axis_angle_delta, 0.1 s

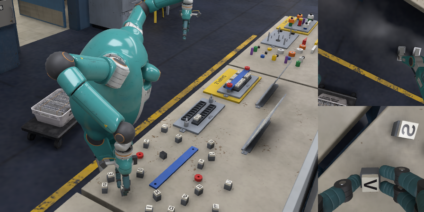R 159 -598 48, -1 -1 -100, -42 91 0, 22, tips 0 -21 145, 12 19 147, -12 18 147. L 276 516 248, 1 0 -100, 3 -100 0, 126, tips 0 75 145, 12 -74 147, -12 -74 147. Base. Camera 375 -1540 954, -10 86 -51, 99 14 4

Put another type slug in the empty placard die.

right position: 0.9 1.9 3.9; rotation: 0.00 0.00 -1.00 1.0; gripper: 0.6; thumb: 0.0 1.1 -0.4; index: 0.0 -0.5 -0.3; middle: 0.0 -0.8 -0.2
left position: 0.0 0.0 0.0
base: 0.0 0.0 0.0
